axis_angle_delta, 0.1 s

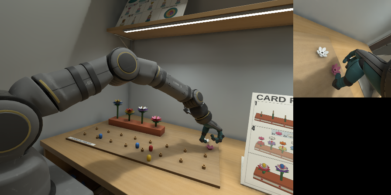R 638 -249 36, 0 0 -100, 62 -78 0, 24, tips 13 14 90, 13 64 92, 5 36 62. Base. Camera -11 -340 314, 83 54 -16, 55 -83 5

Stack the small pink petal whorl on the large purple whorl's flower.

position: 0.1 0.1 -2.0; rotation: -0.02 -0.03 -1.00 1.1; gripper: 2.4; thumb: 0.0 0.0 0.0; index: 0.0 0.0 0.0; middle: 0.0 0.0 0.0
base: 0.0 0.0 0.0
